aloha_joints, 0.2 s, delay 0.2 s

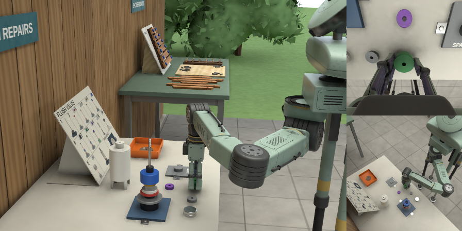R joints -64 90 82 134 -95 -96 -70, 568 -16 36, 0 0 -100, 0 -100 0, 46. Torso joints 603. Base. Camera 496 1372 691, 11 -95 -29, -99 -12 2
[-1.120, 1.562, 1.439, 2.344, -1.657, -1.672, -1.225, 0.38, 0.603, 0.000, 0.000, 0.000]

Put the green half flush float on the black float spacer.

[-1.140, 1.724, 1.260, 2.243, -1.889, -1.714, -1.146, 0.30, 0.604, 0.000, 0.000, 0.000]
